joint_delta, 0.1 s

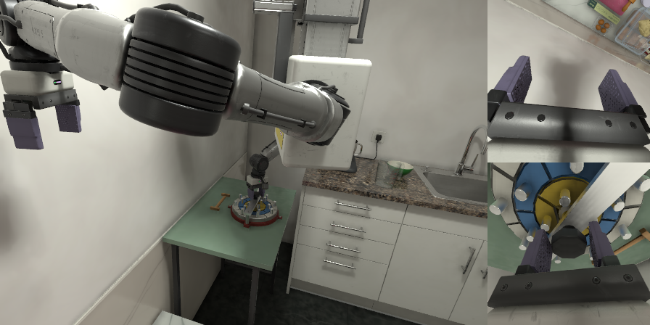R joints -50 55 -6 118 31 -57 91, 123 -419 925, 0 -1 -100, 86 52 0, 52. L joints 114 57 -101 95 104 -98 38, 525 358 1427, 0 0 -100, 0 100 0, 94. Torso joints 604. Base. Camera 183 814 1572, 1 -93 -36, -100 -3 6

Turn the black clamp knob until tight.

R532592402500485557326500 L500500500501500500500500 B500500500
